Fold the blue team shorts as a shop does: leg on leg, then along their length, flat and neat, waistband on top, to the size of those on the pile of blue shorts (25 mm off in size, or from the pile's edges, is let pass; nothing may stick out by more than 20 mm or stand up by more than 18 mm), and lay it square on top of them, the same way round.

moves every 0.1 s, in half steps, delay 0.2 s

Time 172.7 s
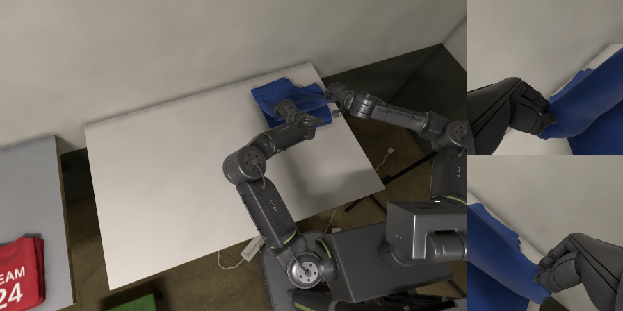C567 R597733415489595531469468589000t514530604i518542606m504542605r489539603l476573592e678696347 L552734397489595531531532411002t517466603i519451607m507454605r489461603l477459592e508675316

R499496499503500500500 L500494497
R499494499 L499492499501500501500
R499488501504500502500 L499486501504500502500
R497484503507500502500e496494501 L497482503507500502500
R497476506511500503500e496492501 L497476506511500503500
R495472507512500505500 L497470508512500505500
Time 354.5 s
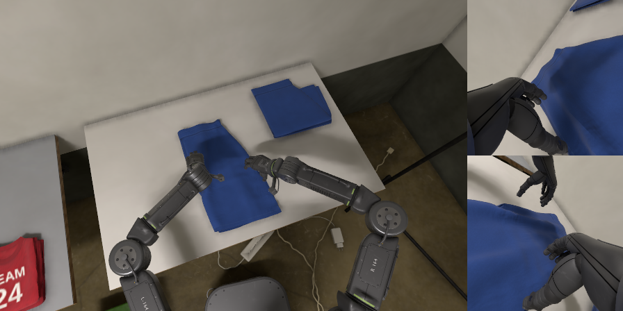C567 R522749339493600502422493562070t513498605i518581605m503581605r490581602l476581589e605691283 L469750344490599502514503401070t513502605i518420606m503420605r489419602l477419589e430706260

R480518529499540496500 L501514480502488493500
R480516529499540496500 L501516480502488493500e490500495
R483516526499536496500 L501516480502490493500e492494497
R483516523500532497500 L501514480500490494500e494492497
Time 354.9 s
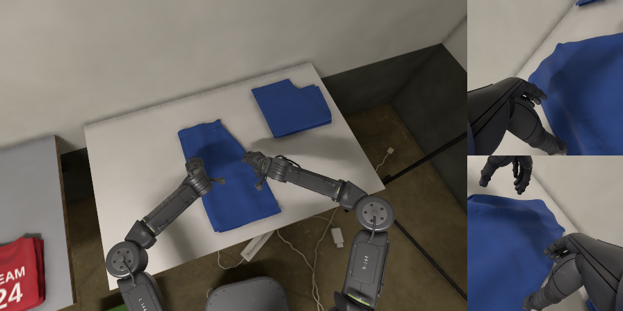C567 R518752345496600502439496579070t513498605i518581605m503581605r490581602l476581589e596687285 L469752340494600502522503403070t513502605i518420606m503420605r489419602l477419589e427707258

R486514521500528497500 L501512483500492494500
R488512516500524497500 L501510486499492496500
R492508512500520497500 L502508490500494497500
R495508510499516499500 L500506492500494497500
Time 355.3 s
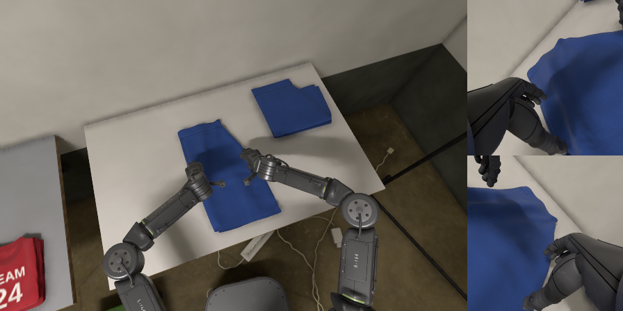C567 R516755349498600502456498590070t513498605i518581605m503581605r490581602l476581589e587687288 L469755337498600502528502404070t513502605i518420606m503420605r489419602l477419589e426706257

R497506506500510500500 L502504493
R497502503500506500500 L500502494
R497500500
hold
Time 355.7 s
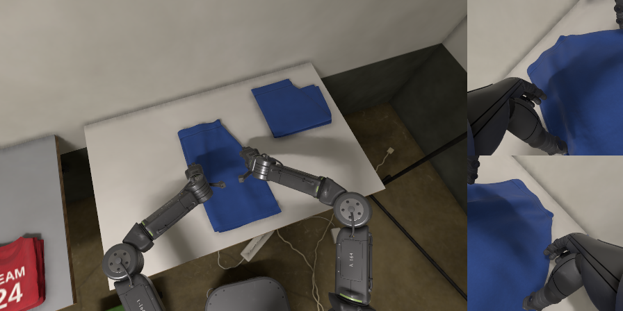C567 R515757352499600501465499594070t513498605i518581605m503581605r490581602l476581589e583688289 L469757336499600502531502405070t513502605i518420606m503420605r489419602l477419589e425707257

hold
R501498499
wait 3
L501498499
R503498497
hold
L501498499
